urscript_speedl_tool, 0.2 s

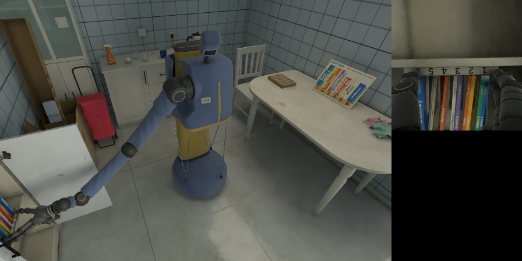R -998 1168 552, -91 15 -39, 38 -8 -92, 152, tips 0 -94 176, 15 92 177, -15 91 178. Base. Camera 1754, 1 64 77, 100 -1 0

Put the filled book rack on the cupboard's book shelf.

speedl(in_tool([-0.002, -0.001, 0.003, 0.00, 0.00, 0.00]), a=5)
rq_move(8)
set_thumb([0.000, 0.007, 0.002])
set_index([0.000, 0.000, 0.000])
set_middle([0.000, 0.000, 0.000])
set_base([0.000, -0.001, 0.00])
